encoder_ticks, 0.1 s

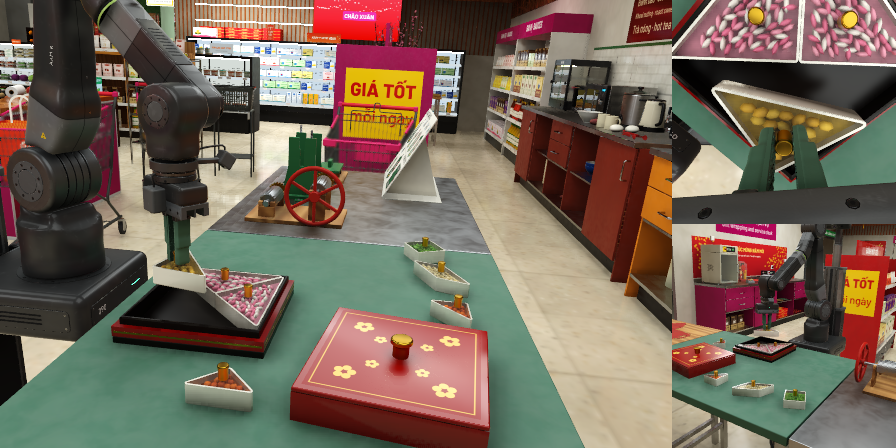R joints 16 18 113 1 49 -68, 353 -150 936, 1 1 -100, 79 -62 0, 14. Torso joints 429. Base. Camera 671 -900 1238, -9 95 -29, 99 11 5
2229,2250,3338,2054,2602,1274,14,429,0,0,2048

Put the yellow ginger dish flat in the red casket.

2297,2251,3340,2044,2600,1110,0,429,0,0,2048
